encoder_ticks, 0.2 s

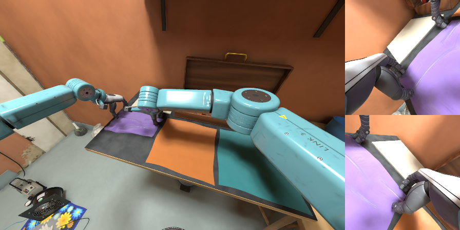R joints 97 -1 -94 73 -129 83 -90, 594 50 15, -1 1 -100, 98 -20 -2, 43, tips 15 20 124, 21 75 125, 4 81 125. L joints 92 45 -86 78 80 -49 7, 657 246 15, 1 0 -100, -89 46 -1, 47, tips 15 -15 124, 21 -77 126, 4 -78 125. Torso joints 227. Base. Head -3 43. Camera 185 -4 426, 73 -4 -68, -5 -100 0
3151,2034,975,2880,576,2994,1026,43,15,20,124,21,75,125,4,81,125,3098,2565,1071,2941,2953,1493,2132,47,15,-15,124,21,-77,126,4,-78,125,227,0,0,2048,2015,2537

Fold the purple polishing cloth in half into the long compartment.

3150,2033,974,2877,575,2991,1025,44,15,19,124,21,75,125,4,80,125,3096,2566,1071,2941,2952,1494,2132,48,15,-15,125,21,-78,126,4,-78,125,227,0,0,2048,2015,2535
